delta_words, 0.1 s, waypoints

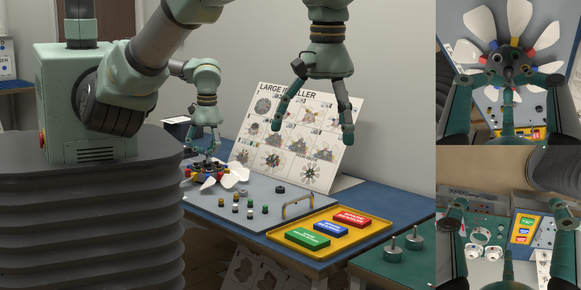R 186 242 984, 0 100 0, -36 0 93, 142, tips 0 -82 147, 71 41 147, -71 41 147. L -31 485 1637, 0 100 0, 47 0 88, 18, tips 0 18 132, 13 -8 132, -15 -9 133. Base. Camera 584, 0 27 96, 100 0 0

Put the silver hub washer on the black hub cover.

R right 0 tipaway 0 L left 1 down 23 near 1 tipaway 0 close 15t500498499i497501498m503503498 B500500500
